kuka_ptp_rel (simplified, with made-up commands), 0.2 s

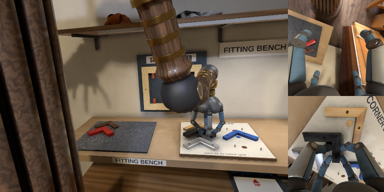R joints 57 13 -49 85 10 -94 74, 587 -404 45, 0 0 -100, 12 -99 0, 39, tips 0 -29 178, 30 1 178, 1 29 178, -29 -1 178. L joints 99 61 -104 142 61 -105 23, 384 385 343, 0 0 -100, -95 32 0, 195, tips 0 110 179, 110 0 179, 0 -110 179, -110 0 179. Torso joints 672. Base. Camera -313 -398 465, 92 31 -25, 31 -95 -7

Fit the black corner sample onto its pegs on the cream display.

R: PTP_REL {A1 -0.13, A2 0.02, A3 0.07, A4 -0.62, A5 -0.01, A6 0.59, A7 -0.04}
R: GRIP(23.4)
